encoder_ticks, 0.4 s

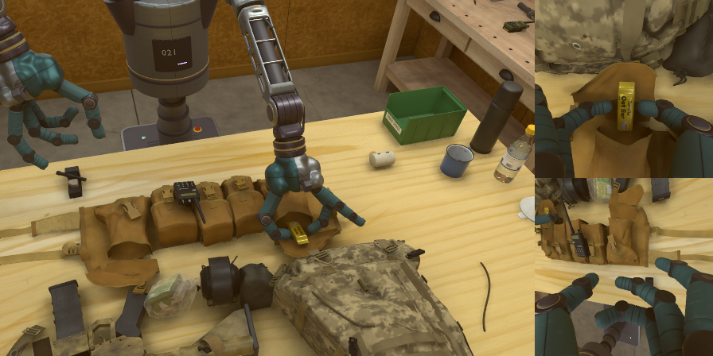R joints 6 36 -17 84 20 47 59, 816 -361 251, 28 31 -91, 0 -95 -33, 36, tips 0 -70 232, 37 78 235, 0 -6 220, -37 -34 165. L joints -8 83 -33 36 13 34 86, 1104 179 39, 50 3 -86, -3 -100 -6, 49, tips 0 42 209, 37 -164 207, 0 -35 211, -37 -164 206. Torso joints 222. Camera 1791 -218 1036, -65 27 -71, 31 95 7
2122,2456,1853,3003,2273,2581,2718,36,0,-70,232,37,78,235,0,-6,220,-37,-34,165,1952,2998,1670,2455,2201,2430,3021,49,0,42,209,37,-164,207,0,-35,211,-37,-164,206,222

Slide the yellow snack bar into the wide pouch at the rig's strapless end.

2122,2457,1853,3001,2273,2582,2719,36,0,-71,232,37,77,234,0,-6,220,-37,-35,164,1945,2994,1662,2449,2197,2444,3031,71,0,60,233,37,-164,206,0,-45,232,-37,-164,207,222
